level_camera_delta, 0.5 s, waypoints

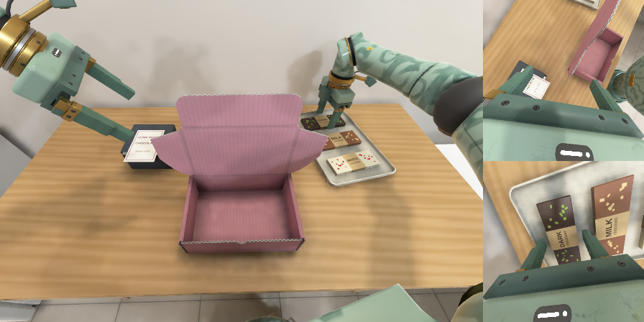R 281 433 538, 1 100 -1, 20 -1 -98, 70. L -202 217 288, 54 82 17, 30 0 -95, 110. Base. Camera 465, 0 78 63, 100 0 0

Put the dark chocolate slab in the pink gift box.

R499515500500499499500 L500500500500500500500 B500501500
